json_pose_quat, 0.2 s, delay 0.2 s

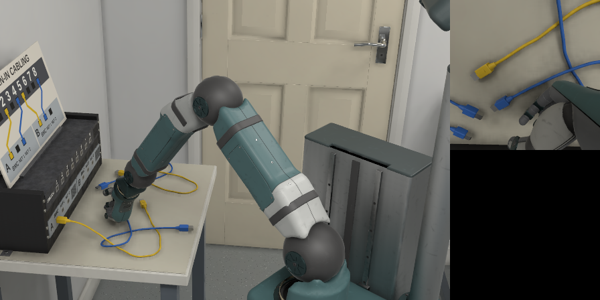R 21 -679 42, -15 -96 -23, 17 20 -96, 12, tips 15 28 124, 15 66 126, 7 44 73. Base. Camera 946 584 949, -66 -61 -44, -68 73 1
{"arm": {"position": [0.021, -0.679, 0.042], "rotation": [0.005, -0.113, -0.776, 0.621], "gripper": 0.012, "thumb": [0.015, 0.028, 0.124], "index": [0.015, 0.066, 0.126], "middle": [0.007, 0.044, 0.073]}, "base": [0.000, 0.000, 0.000]}

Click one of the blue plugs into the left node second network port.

{"arm": {"position": [0.025, -0.676, 0.091], "rotation": [-0.005, -0.253, -0.757, 0.603], "middle": [0.007, 0.044, 0.074]}}
